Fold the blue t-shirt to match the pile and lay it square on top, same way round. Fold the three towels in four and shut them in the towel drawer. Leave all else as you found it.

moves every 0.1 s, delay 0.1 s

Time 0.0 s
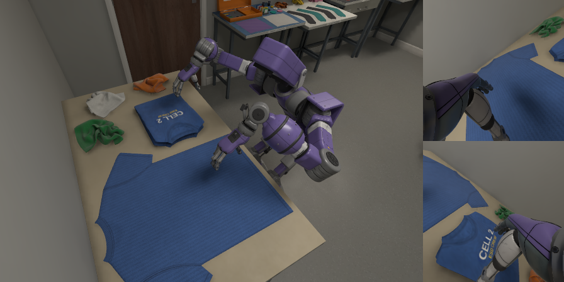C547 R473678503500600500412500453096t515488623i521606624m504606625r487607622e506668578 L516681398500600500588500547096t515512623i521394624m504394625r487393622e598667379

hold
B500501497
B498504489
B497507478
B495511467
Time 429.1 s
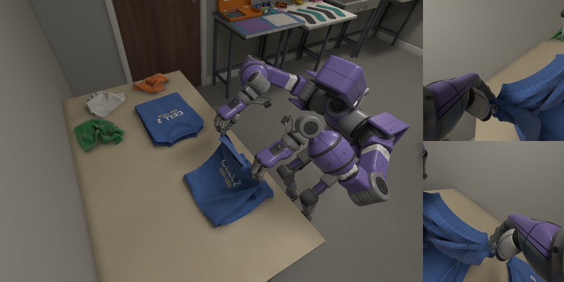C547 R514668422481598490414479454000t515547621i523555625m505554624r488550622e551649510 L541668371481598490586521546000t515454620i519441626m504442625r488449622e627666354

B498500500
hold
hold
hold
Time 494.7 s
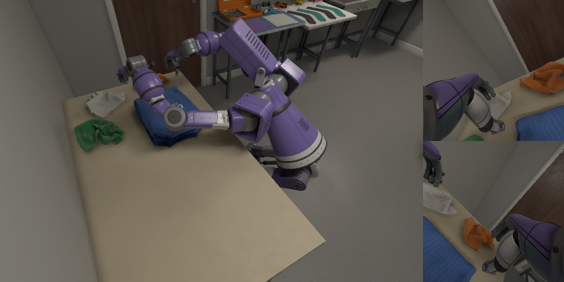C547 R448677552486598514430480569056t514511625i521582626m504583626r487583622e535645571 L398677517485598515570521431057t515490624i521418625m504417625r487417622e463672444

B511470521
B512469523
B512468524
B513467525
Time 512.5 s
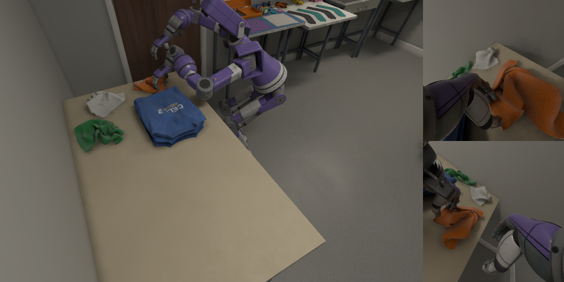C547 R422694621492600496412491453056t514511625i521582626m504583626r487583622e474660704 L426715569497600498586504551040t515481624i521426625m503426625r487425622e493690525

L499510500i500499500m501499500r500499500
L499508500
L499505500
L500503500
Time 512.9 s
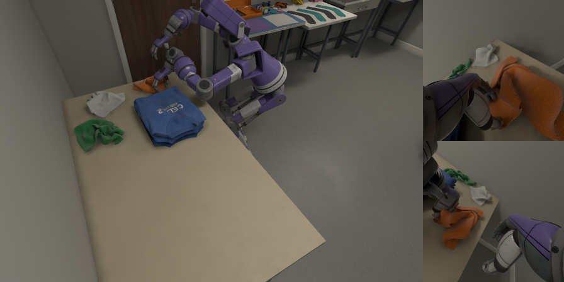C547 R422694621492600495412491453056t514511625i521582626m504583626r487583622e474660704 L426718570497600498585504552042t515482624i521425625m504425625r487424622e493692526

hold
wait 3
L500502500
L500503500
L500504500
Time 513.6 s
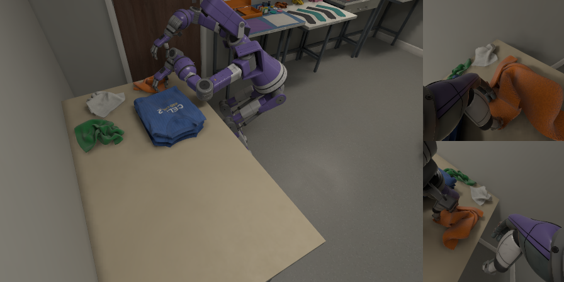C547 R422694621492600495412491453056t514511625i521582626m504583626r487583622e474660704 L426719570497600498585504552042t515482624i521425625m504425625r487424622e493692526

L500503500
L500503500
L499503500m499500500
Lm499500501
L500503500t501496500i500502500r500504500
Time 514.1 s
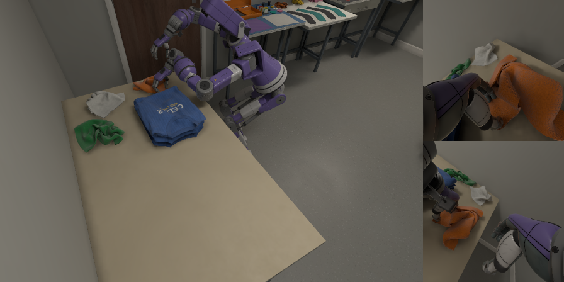C547 R422694621492600495412491453056t514511625i521582626m504583626r487583622e474660704 L426720570497600498585504552042t515482624i521425625m504425625r487424622e493693526

Lt501488498i500507499m500503499r500506500
Lt502480496i499511498m501505498
Lt502482496m501506498r500504500
Li500506499m500505500r500504500
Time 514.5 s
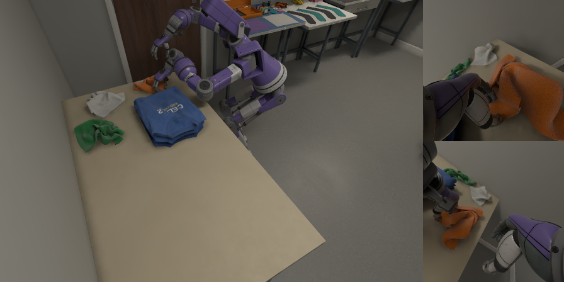C547 R422694621492600495412491453056t514511625i521582626m504583626r487583622e474660704 L426720570497600498585503552027t515472623i521431624m504427624r487429622e493693526

L500502500t500499500i500502500r500504500
L500502500t499504502i500500501r500504500
Lt499506503i500499501r500503500
L500503500t499506502m500501501r500503500
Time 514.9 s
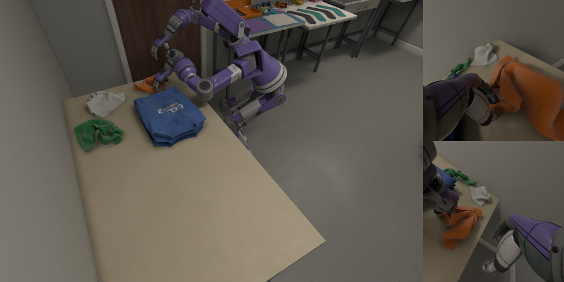C547 R422694621492600495412491453056t514511625i521582626m504583626r487583622e474660704 L425720569497600498585504552015t516464621i520436624m504431624r487434622e494693526

Lm500501501
Li500498501
Lt499507502i500497501m500499501r500497500
Lt499509502i500495501m500498501r500493500
L500503500t499510502i501494501r500493500
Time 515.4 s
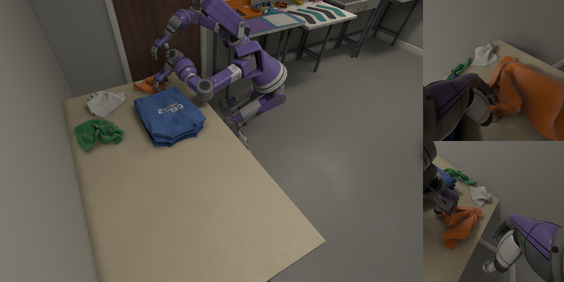C547 R422694621492600495412491453056t514511625i521582626m504583626r487583622e474660704 L425720569496600498585504552020t515468623i520435625m504432625r487435622e494693526

Lt500510501m500497500
Lt500510501i501496500m500497500
L501503500t500510501i500497500m500497500
hold
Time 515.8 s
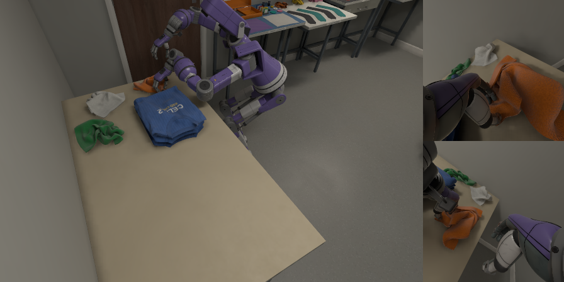C547 R422694621492600495412491453056t514511625i521582626m504583626r487583622e474660704 L425720569497600498585504552029t515474623i521430625m504430625r487429622e494693526

Lt500499500i500502499m501500500r500505500
L500503500t501489499i500507499m500503500
Lt502481496i499511498m500506499
Lt502480495i499510498r500502500
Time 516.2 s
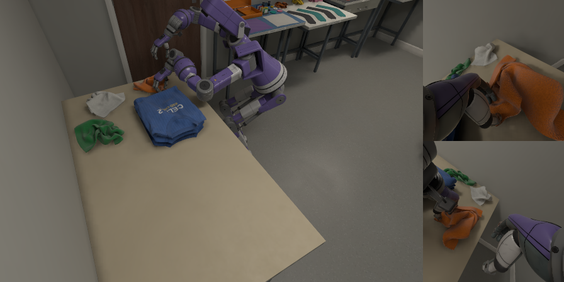C547 R422694621492600495412491453056t514511625i521582626m504583626r487583622e474660704 L426720570497600498585504552024t515471623i521433625m504430625r487433622e494693526

Lt501486496i500509498m500506499r500503500
L500502500t500496499i500504499r500504500
Lt499502501i500502500m500502500r500504500
L500503500t499504502i500501501r500503500
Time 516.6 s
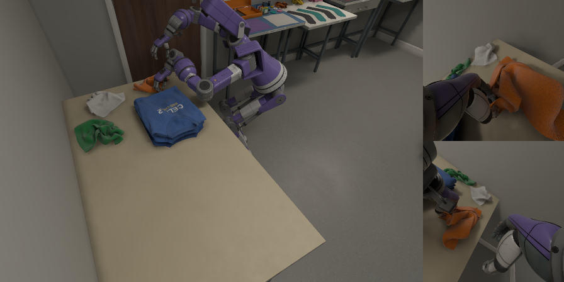C547 R422694621492600495412491453056t514511625i521582626m504583626r487583622e474660704 L425720569497600498585504552006t517459620i521439624m504436624r487437622e494693526

Lt499506503i500500501m500500501
Lt499505502r500502500
Lt499504501i500499500r500501500
Lt499506501i500498500r500498500
Lt499508502i500496501m500499501r500495500
Lt499508502i500496501m500498501r500494500
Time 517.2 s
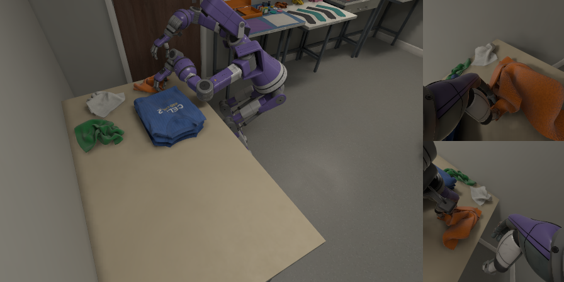C547 R422694621492600495412491453056t514511625i521582626m504583626r487583622e474660704 L425720569497600498585504552012t516464623i521439624m504436625r487439622e494693526

Li500498501m500500501r500498500
hold
L500503500t499501501i500501500r500505500
Lt500492498i500505498m500502499r500506500
Lt501484495i500509497m500505498
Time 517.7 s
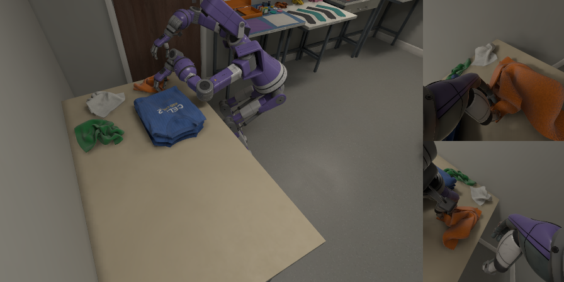C547 R422694621492600495412491453056t514511625i521582626m504583626r487583622e474660704 L425720569497600498585504552015t516467624i521437625m504436625r487436622e494693526

Li500509497
Lt501487495i500507498m500505499
Li500507498r500501500
Lt501489496
Lt501488496i499508498m500505499r500502500
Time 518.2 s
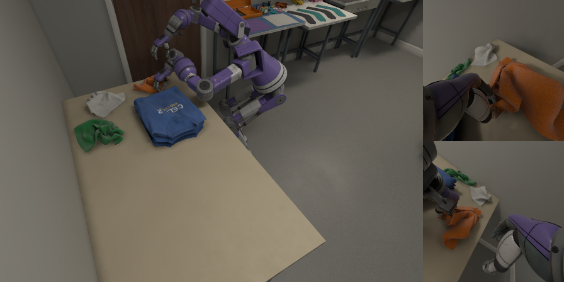C547 R422694621492600495412491453056t514511625i521582626m504583626r487583622e474660704 L425720569497600498585504552004t516459622i521441624m504438625r487442622e494693526

Lm500505498
L501503500i499509497m500506498
Lt502487495r500502499
Li500510497m501506498
hold
hold
L500504500m500506498r500501500
hold
L500503500t502486494
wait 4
Lm501506498
hold
hold
L500500500
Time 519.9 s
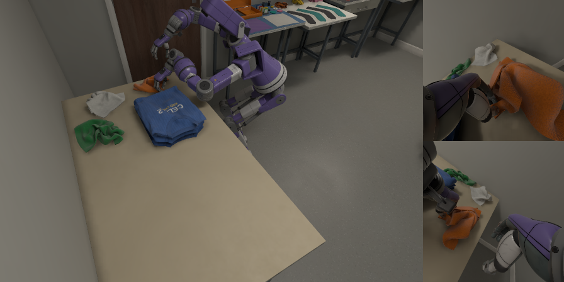C547 R422694621492600495412491453056t514511625i521582626m504583626r487583622e474660704 L425720569497600498585504552003t516459622i521441625m504439625r487444621e494693526

L500499500
L500498500
L500496500m500506498
L500494500r500501500
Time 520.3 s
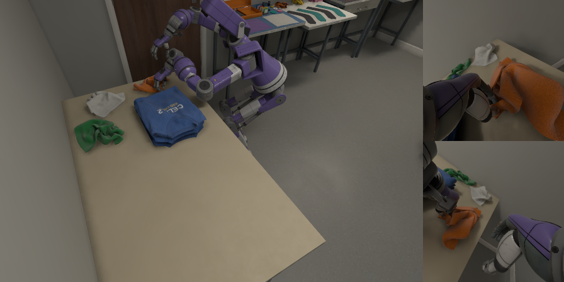C547 R422694621492600495412491453056t514511625i521582626m504583626r487583622e474660704 L426719569497600498585504552003t516459622i521441625m505440625r487444621e493693526

L500494500i499510496
L500495500
hold
hold
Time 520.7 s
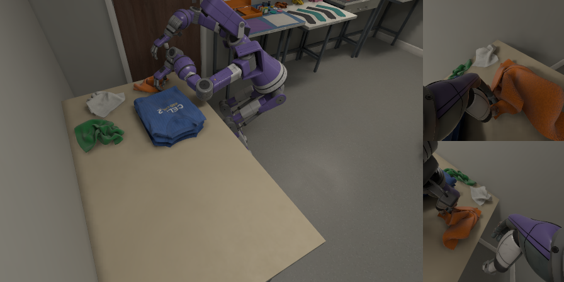C547 R422694621492600495412491453056t514511625i521582626m504583626r487583622e474660704 L426717569497600498585504552003t515459622i520442624m504440625r487445622e493692526

hold
L500496501
L501491501500501501500
L502484500499502501500
L503479499499502502500m500506498
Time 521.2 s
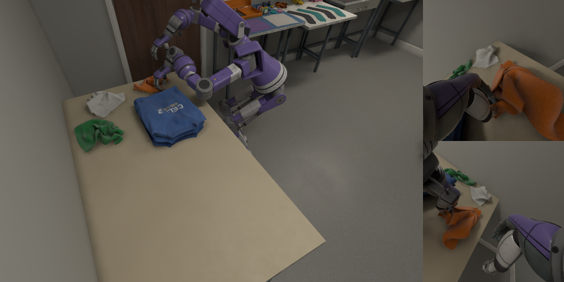C547 R422694621492600495412491453056t514511625i521582626m504583626r487583622e474660704 L426716570497600498585504552003t515459622i520442624m504440625r487445622e493691526

L504474500499502502500
L505470500498502503500e500479495
L506468499498503503500m500506497e502469492
L507467498498503503500e504466491
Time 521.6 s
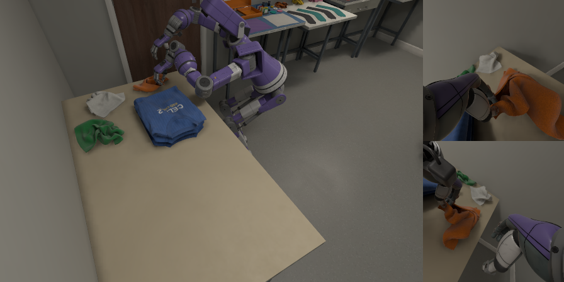C547 R422694621492600495412491453056t514511625i521582626m504583626r487583622e474660704 L427706570493600496587508549002t515459622i520442624m504440625r487445622e492686525

L509468498498504503500e506473491
L510469498498506504500i500511496e508480490
L511470496498506505500e512479487
L513471494498506505500e513479488
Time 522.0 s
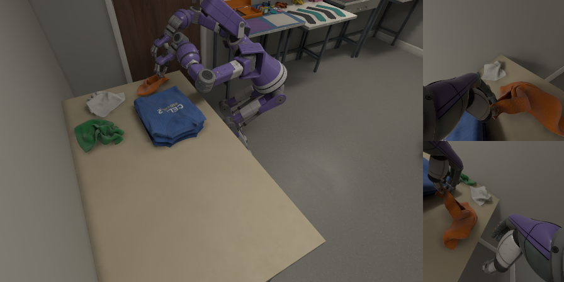C547 R422694621492600495412491453056t514511625i521582626m504583626r487583622e474660704 L430692569488599494589514543002t516458622i520441625m504441625r487445622e495674521

L515470493498506505500e514482488
L515472493498506504500e513487489
L514476494499505504500
L512480494499504503500
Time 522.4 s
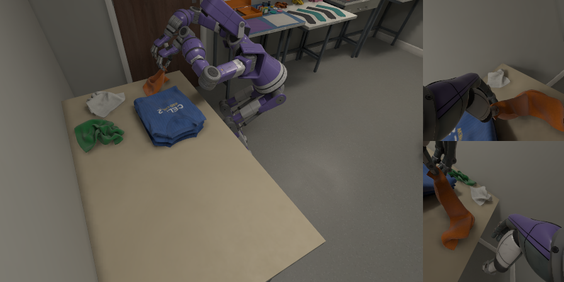C547 R422694621492600495412491453056t514511625i521582626m504583626r487583622e474660704 L436680566480598492591521535002t516458622i520441625m504441625r487445622e500667516

L510485495499503502500
L507490497499502501500
L503495499
L501498499
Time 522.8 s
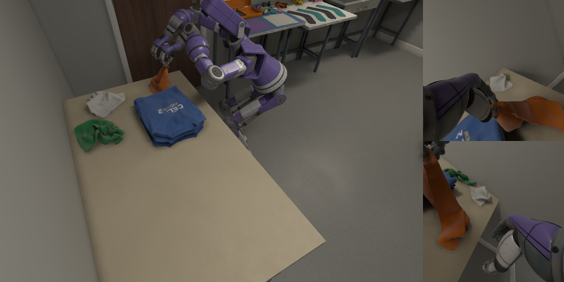C547 R422694621492600495412491453056t514511625i521582626m504583626r487583622e474660704 L439674564477597492592525531002t516458622i520441625m504441625r487445622e504665513

hold
L500500500500500501500
hold
hold
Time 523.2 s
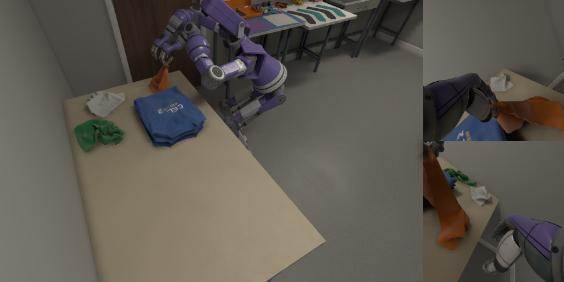C547 R422694621492600495412491453056t514511625i521582626m504583626r487583622e474660704 L440673564476597492592525530002t516458622i520441625m504441625r487445622e504665513

hold
hold
hold
hold
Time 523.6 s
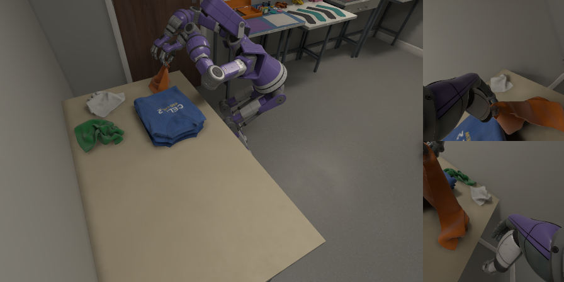C547 R422694621492600495412491453056t514511625i521582626m504583626r487583622e474660704 L440673564475597492592526530002t516458622i520441625m504441625r487445622e504665513

hold
hold
hold
hold
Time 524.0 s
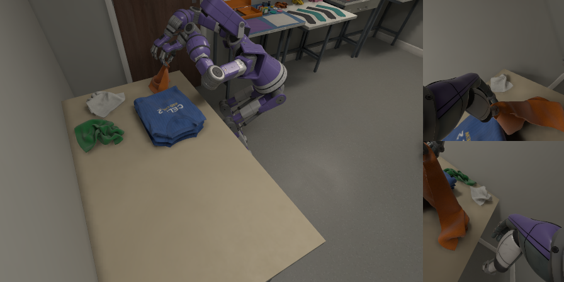C547 R422694621492600495412491453056t514511625i521582626m504583626r487583622e474660704 L440673564475597492592526530002t516458622i520441625m504441625r487445622e504665513

hold
hold
hold
hold
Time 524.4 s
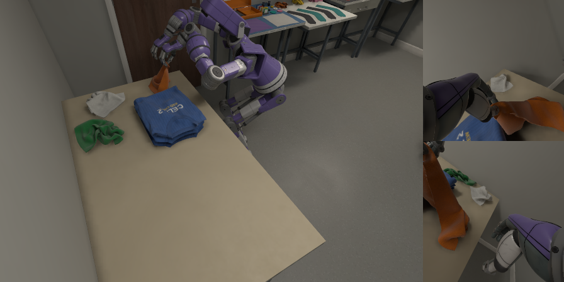C547 R422694621492600495412491453056t514511625i521582626m504583626r487583622e474660704 L440673564475597492592526530002t516458622i520441625m504441625r487445622e504665513

R500500501 L499496501
R500499502499499501500 L498492503500501500500
R500499503499498502500 L497488505500501501500
R501498504499497503500 L496485507499502502500
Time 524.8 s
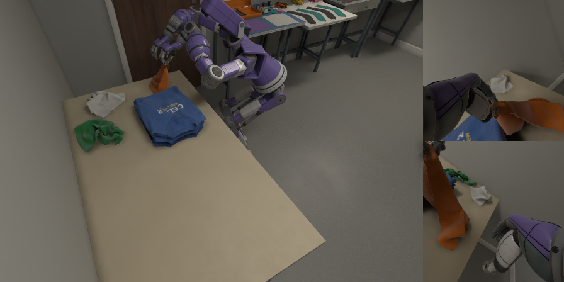C547 R422694621492600495412491453056t514511625i521582626m504583626r487583622e474660705 L439672564475597492592526530002t516458622i520441625m504441625r487445622e503664514

R501497504498497503500 L495480508499502502500
R501497506497497504500 L494476509499502502500
R501497507497496504500 L493474509500502502500t501486495
R502497507498496504500 L493474508500502503500
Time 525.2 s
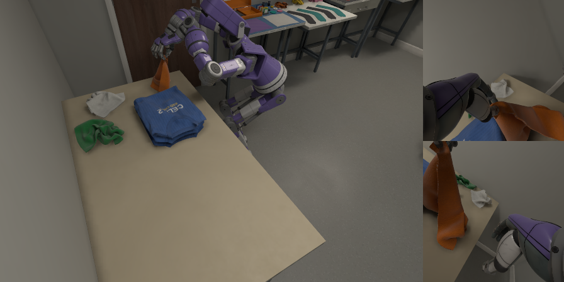C547 R422693622488599492415485450056t514511625i521582626m504583626r487583622e476661709 L437664567473596492592528527002t516458622i520441625m504441625r487445622e501661517

R502497506498496504500 L493474508499502503500i500511496e497483509
R501497506498496504500 L493475507499503503500r500501500e497483510
R501496507497496504500 L493473507
R502496507497496504500 L494474506499502503500t501486494i499512496
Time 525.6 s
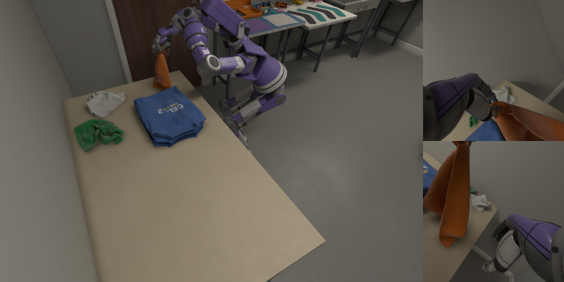C547 R423692625483598489419479446056t514511625i521582626m504583626r487583622e479663713 L435655570470595492592531525002t516458622i521441625m504440625r487445622e499654521

R502497507497496504500 L494473505499502503500
R502497508496496504500 L494473505499503504500
R502496508496495504500 L494473504500503504500
R502496508496495505500 L494474504499502504500
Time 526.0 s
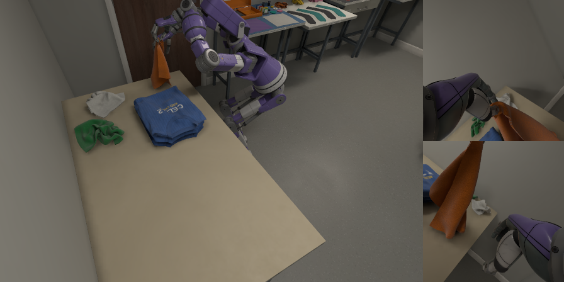C547 R423690628477596483424471442056t514511625i521582626m504583626r487583622e482665718 L432642573466594492591535521002t516458622i520441625m504440625r487445622e497649526

R502496508496495505500 L494473503499502503500
R502497508495495505500 L493473503499502503500
R502496508495495504500 L493473502500502504500
R503497508496495504500 L493474502500502504500
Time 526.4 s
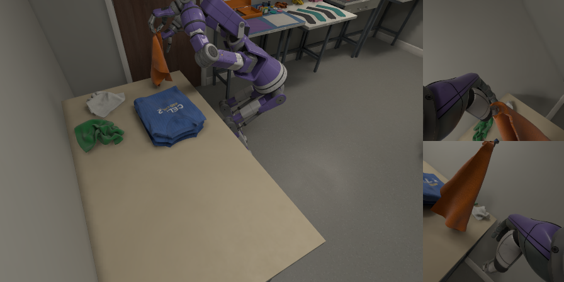C547 R424689631472593475431463439056t514511625i521582626m504583626r487583622e487668724 L429631574461592492590539518002t516457622i520441625m504440625r487445622e496644530

R503497508496495504500 L494473501499502504500e503484509
R503496508496495504500 L494473501499502504500
R502496508496495504500 L495476500
R502497506497496504500 L495481500500502503500
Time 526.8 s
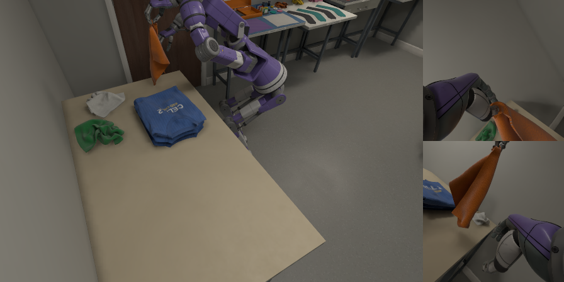C547 R425687634469589468437455436056t514511625i521582626m504583626r487583622e492670728 L426620575457590493589544515002t516457622i520440625m504440625r487445622e497639534

R501498504498498502500 L496486500
R501499503498498501500 L497489499
R501499502499499501500 L499494500499500501500
R500500501
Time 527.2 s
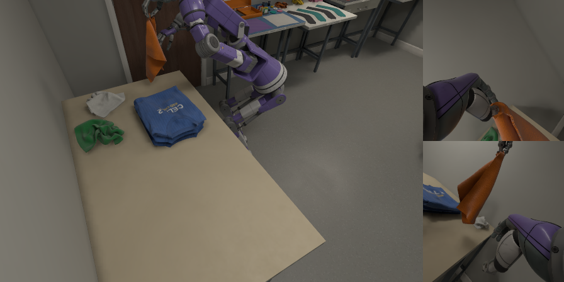C547 R425686635467587464442451435056t514511625i521582626m504583626r487583622e495671731 L424614575454589494588546513002t516457622i520440625m504440625r487445622e497636537

hold
hold
hold
hold
